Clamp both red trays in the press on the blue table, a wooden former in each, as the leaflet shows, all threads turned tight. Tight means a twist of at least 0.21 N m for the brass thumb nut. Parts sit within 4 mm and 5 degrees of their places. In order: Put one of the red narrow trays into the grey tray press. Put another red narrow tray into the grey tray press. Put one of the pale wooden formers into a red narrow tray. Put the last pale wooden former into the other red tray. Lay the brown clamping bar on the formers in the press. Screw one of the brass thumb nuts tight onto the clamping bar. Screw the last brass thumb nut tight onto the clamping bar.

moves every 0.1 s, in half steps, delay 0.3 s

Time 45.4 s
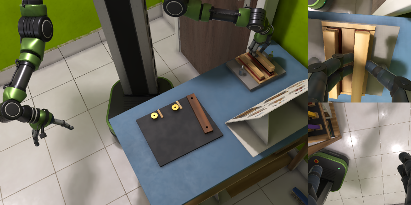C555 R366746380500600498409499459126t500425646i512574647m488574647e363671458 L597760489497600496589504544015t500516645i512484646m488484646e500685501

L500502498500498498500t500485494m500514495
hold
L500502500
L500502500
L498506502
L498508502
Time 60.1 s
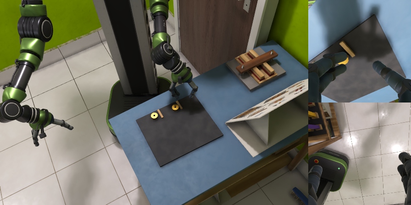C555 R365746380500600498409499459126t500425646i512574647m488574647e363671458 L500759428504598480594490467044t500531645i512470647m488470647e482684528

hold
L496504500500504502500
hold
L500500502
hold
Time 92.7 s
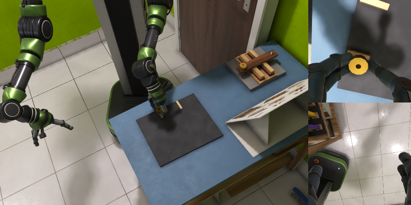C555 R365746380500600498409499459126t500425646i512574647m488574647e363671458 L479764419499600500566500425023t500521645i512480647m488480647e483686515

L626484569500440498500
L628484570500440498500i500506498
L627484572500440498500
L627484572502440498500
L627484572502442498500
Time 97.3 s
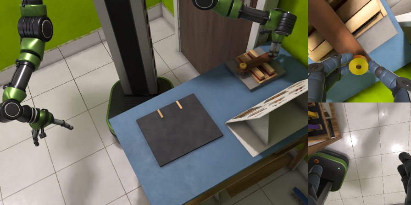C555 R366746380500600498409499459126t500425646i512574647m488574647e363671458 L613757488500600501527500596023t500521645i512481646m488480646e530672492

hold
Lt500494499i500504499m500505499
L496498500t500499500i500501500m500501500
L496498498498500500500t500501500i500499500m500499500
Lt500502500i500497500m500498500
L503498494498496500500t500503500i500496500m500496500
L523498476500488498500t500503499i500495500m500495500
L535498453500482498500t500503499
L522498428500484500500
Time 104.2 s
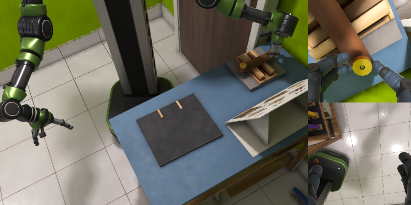C555 R366746381500600497409499459126t500425646i512574647m488574647e363671458 L616759485500600500518500598042t500534647i512475646m488475647e539665488

L408500516t500481496i500506498m500506498
L432500571t500499500i500498500m500497500
L493496590i500496501m500495501
L542500579t500505502
L557500548
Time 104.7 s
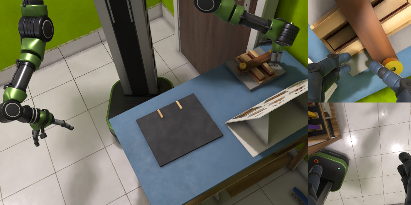C555 R365746380500600498409499459126t500425646i512574647m488574647e363671458 L607759476501600501519499598026t500522644i512479645m488480645e525674489

L542500522
hold
hold
hold
hold
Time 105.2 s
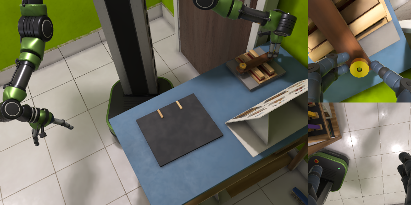C555 R366746380500600498409499459126t500425646i512574647m488574647e363671458 L613759488500600500518500598036t500527645i512474646m488474647e532671492

hold
L500500502t500498500i500501500m500502500
L500500502t500495500i500505500m500505500
L500500502t500495500m500505500
Lt500495500m500502500
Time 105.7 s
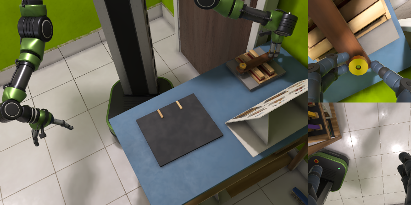C555 R366746380500600498409499459126t500425646i512574647m488574647e363671458 L613759488500600500518500598036t500527645i512474646m488474647e532671492

Lt500500499i500505500m500500499
Lt500495498i500503499m500505498
Lt500493498i500504499m500507498
Li500504499
Lt500495499i500505499
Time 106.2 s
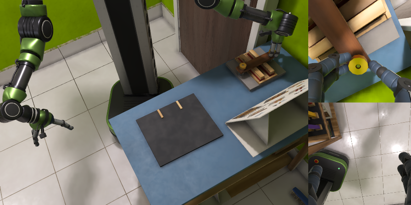C555 R365746380500600498409499459126t500425646i512574647m488574647e363671458 L613759488500600500518500598030t500524645i512478647m488476647e532671492

Lt500495498i500507498m500504499
L498500504500510500500t500494498m500505499
L498500502500528500500t500493498i500508498m500506499
L498500502500546500500t500492498i500509498
L498500502500558500500m500507498
L498500504500562498500t500491497i500510497m500507498
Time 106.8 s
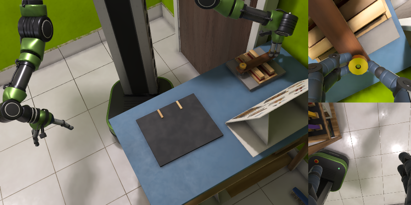C555 R366746380500600498409499459126t500425646i512574647m488574647e363671458 L613759488500600500521500598023t500520644i512479646m488481646e531671492

L498500504500562498500t500489496i500511497m500508497
L498500504500562498500m500509497
L498500502500562500500t500488496i500512497m500510497
L498500504500562500500
L498500504500562498500t500486495i500513496m500511497
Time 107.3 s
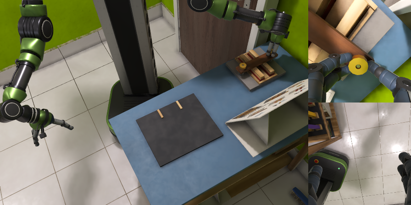C555 R366746380500600498409499459126t500425646i512574647m488574647e363671458 L613759488500600500557500582022t500519644i512479646m488481646e523676495

L498500504500562498500
L498500504500562498500t500485494i500514495m500512496
L498500504500558498500
L498500504500548498500t500483493i500515495m500513495
L498500504500534498500
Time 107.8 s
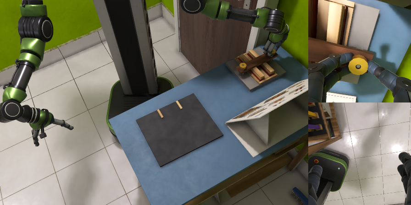C555 R366746380500600498409499459126t500425646i512574647m488574647e363671458 L613759488500600500586500551021t500519644i512480646m488482646e517680497

L498500504500520500500t500482493i500516495m500514495
Lt500481492i500517495m500515495
hold
Lt500479491i500518494m500516494
hold
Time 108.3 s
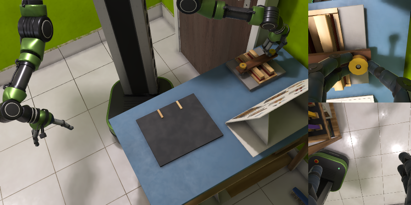C555 R366746380500600498409499459126t500425646i512574647m488574647e363671458 L613759488500600500597500526021t500519644i512480646m488482646e514681499

Lt500484493i500514495m500512495
L498498504t500494498i500505499m500504499
Lt500501500i500499500m500499500
L498496504t500502500i500498500m500498500
Lt500503500i500497500m500497500
Lt500503500i500497500m500497500
L498498504500496500500t500503500i500497500m500497500
L498500502500478500500t500501500i500498500
L500500502500456500500
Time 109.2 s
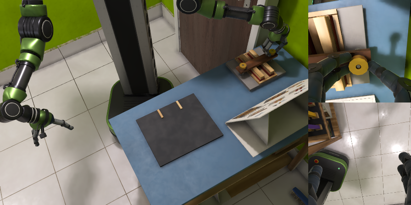C555 R366746380500600498409499459126t500425646i512574647m488574647e363671458 L613759488500600500597500525027t500522644i512477646m488479646e514681499

L500500500500438498500t500501500m500498500
L500500500500430498500
L498500500500428498500
L498500502500428500500
L498500502500428500500
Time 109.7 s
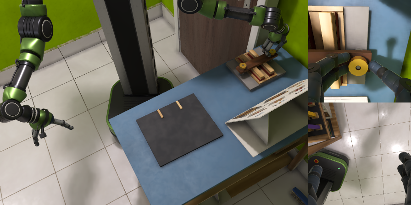C555 R366746380500600498409499459126t500425646i512574647m488574647e363671458 L613759488500600500588500548031t500524644i512475646m488476646e517679497

L500500502500428500500i500498501
L500500504500428500500
L500500502500428500500
L498500502500428500500
L496500502500432502500t500498501i500502501m500503501
